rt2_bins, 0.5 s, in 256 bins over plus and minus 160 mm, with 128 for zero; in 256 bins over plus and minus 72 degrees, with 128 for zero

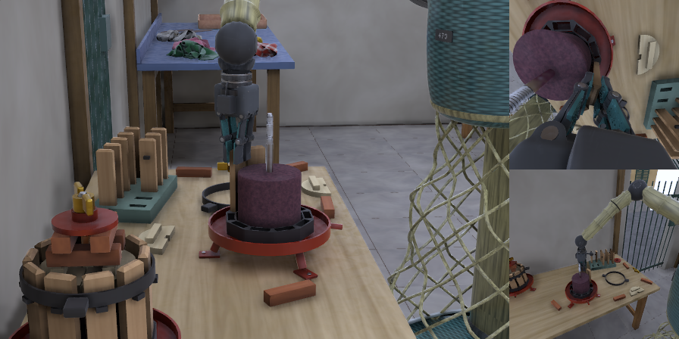R 774 46 934, 0 0 -100, 52 -85 0, 13. Base. Camera 1421 1436 1363, -42 -86 -29, -90 44 0

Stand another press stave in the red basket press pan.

0 128 128 125 128 128 128 254 128 128 128
